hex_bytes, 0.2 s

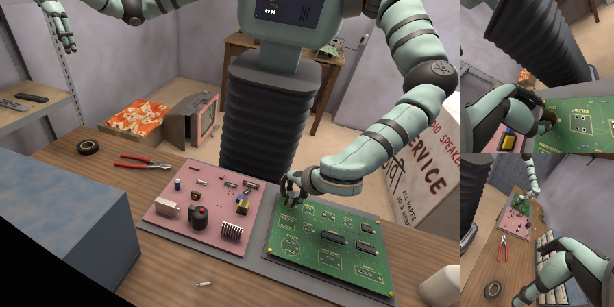R -400 203 649, 0 100 0, 66 0 -75, 81, tips 13 -10 103, 18 89 104, 3 90 105. L 213 467 422, 0 100 0, 44 0 -90, 23, tips 14 -20 105, 23 -55 106, 5 -55 106. Camera 525, 7 62 78, 99 -11 0

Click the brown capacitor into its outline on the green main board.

8007FF8008008008000008008008008008008008008008007FD8017EC800800800AF47FF8258067FD7E78027FF7D6803
